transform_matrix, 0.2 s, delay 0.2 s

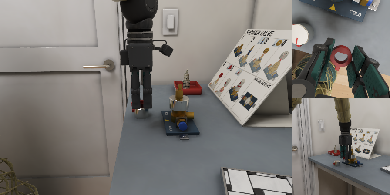R 624 -410 97, 1 0 -100, -38 -92 -1, 34. Base. Camera 428 -877 278, 39 86 -33, 91 -41 -1
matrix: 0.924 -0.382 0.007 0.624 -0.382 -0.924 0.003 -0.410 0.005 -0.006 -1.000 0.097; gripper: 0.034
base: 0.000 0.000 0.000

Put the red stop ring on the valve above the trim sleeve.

matrix: 0.924 -0.382 0.001 0.674 -0.382 -0.924 0.003 -0.412 0.000 -0.003 -1.000 0.159; gripper: 0.026
